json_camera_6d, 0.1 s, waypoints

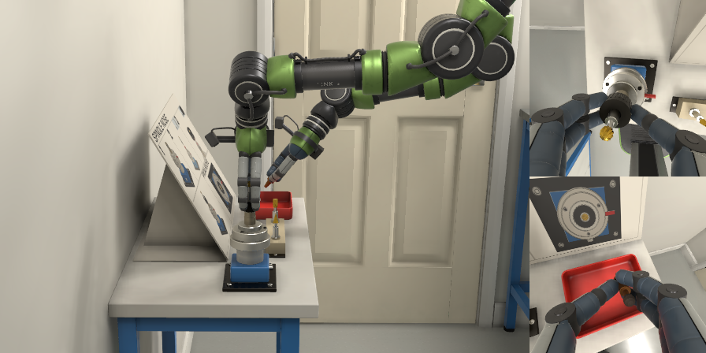R 24 -2 1906, -57 65 50, 25 -45 86, 0, tips 0 -7 145, 12 7 146, -12 10 147. L -27 45 1502, -2 99 10, 4 -10 99, 23, tips 0 21 144, 12 -20 146, -12 -20 146. Base. Camera 626, 0 -96 -28
{"right": {"position": [0.024, -0.002, 1.906], "rotation": [-0.786, -0.612, -0.093, 0.247, -0.448, 0.859], "gripper": 0.000, "thumb": [0.000, -0.007, 0.145], "index": [0.012, 0.007, 0.146], "middle": [-0.012, 0.010, 0.147]}, "left": {"position": [-0.027, 0.045, 1.502], "rotation": [-0.999, -0.025, 0.041, 0.043, -0.103, 0.994], "gripper": 0.023, "thumb": [0.000, 0.021, 0.144], "index": [0.012, -0.020, 0.146], "middle": [-0.012, -0.020, 0.146]}, "base": [0.000, 0.000, 0.000]}

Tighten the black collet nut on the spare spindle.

{"right": {"position": [0.024, -0.003, 1.905], "rotation": [-0.786, -0.612, -0.089, 0.250, -0.446, 0.860], "gripper": 0.000, "thumb": [0.000, -0.003, 0.144], "index": [0.012, 0.005, 0.146], "middle": [-0.012, 0.004, 0.145]}, "left": {"position": [-0.026, 0.044, 1.500], "rotation": [-0.624, -0.227, 0.748, 0.768, -0.003, 0.640], "gripper": 0.009, "thumb": [0.000, -0.013, 0.125], "index": [0.012, 0.007, 0.134], "middle": [-0.012, 0.006, 0.134]}, "base": [0.000, -0.001, 0.000]}
